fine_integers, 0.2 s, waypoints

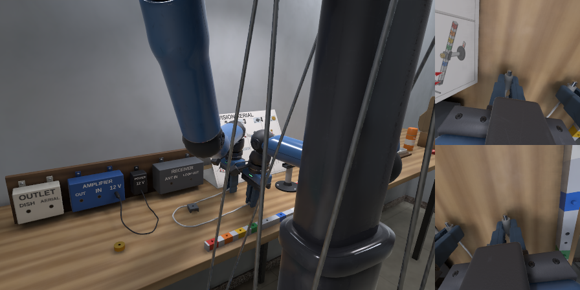R 318 -144 877, 12 1 -99, -99 -11 -12, 13. L 437 -130 876, 0 -1 -100, -99 -11 0, 13. Base. Camera -369 349 1333, 85 -44 -30, -45 -89 4
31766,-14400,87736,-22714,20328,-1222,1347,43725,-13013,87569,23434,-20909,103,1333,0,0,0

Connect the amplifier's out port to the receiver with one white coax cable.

31638,-13757,91308,-22647,20274,-1239,0,43798,-11312,91241,23422,-20898,235,0,-13,-1,1
